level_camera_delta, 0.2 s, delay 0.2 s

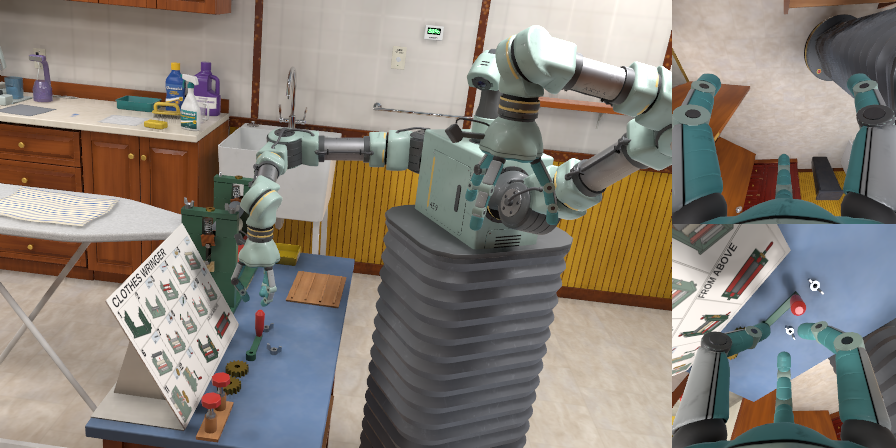R -126 707 1370, 1 100 0, 98 -1 18, 37, tips 0 -27 147, 23 13 147, -23 13 147. L 289 313 966, 0 100 0, -37 0 93, 142, tips 0 82 147, 71 -41 147, -71 -41 147. Base. Camera 840, 3 35 94, 100 -9 0

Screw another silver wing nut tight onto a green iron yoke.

R548569469500490501501t500500500i500500500m500500500 L500500500 B500500500
